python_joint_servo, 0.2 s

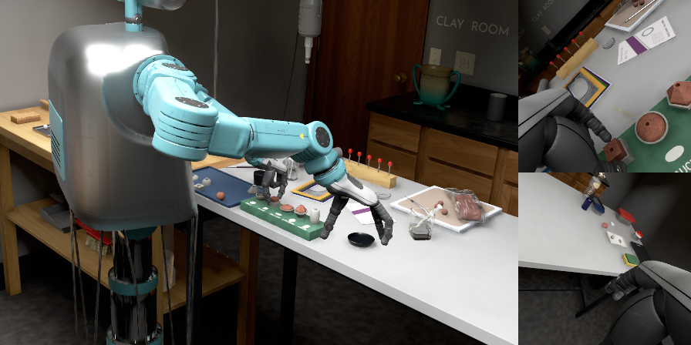R joints 77 108 -92 127 53 -52 58, 323 -504 222, 0 1 -100, 91 -42 0, 96, tips 15 -12 123, 21 106 124, 4 106 125. L joints 55 24 -91 101 18 -89 104, 436 94 53, 2 -1 -100, -93 -36 -1, 17, tips 15 -25 124, 16 -69 126, 6 -45 72. Torso joints 570. Base. Camera -394 -1588 829, 39 85 -35, 91 -41 4
right.servo_j([1.350, 1.889, -1.600, 2.212, 0.929, -0.910, 1.018])
right.gripper.move(0.096)
right.move_thumb(0.015, -0.012, 0.123)
right.move_index(0.021, 0.106, 0.124)
right.move_middle(0.004, 0.106, 0.125)
left.servo_j([0.961, 0.419, -1.588, 1.754, 0.312, -1.550, 1.813])
left.gripper.move(0.017)
left.move_thumb(0.015, -0.025, 0.124)
left.move_index(0.016, -0.069, 0.126)
left.move_middle(0.006, -0.045, 0.072)
torso.move(0.570)
base.move(0.000, 0.000, 0.000)

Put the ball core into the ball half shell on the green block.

right.servo_j([1.350, 1.890, -1.599, 2.213, 0.929, -0.911, 1.019])
left.servo_j([0.974, 0.446, -1.590, 1.792, 0.319, -1.534, 1.781])
left.gripper.move(0.021)
left.move_thumb(0.015, -0.022, 0.124)
left.move_index(0.015, -0.072, 0.126)
left.move_middle(0.006, -0.044, 0.073)
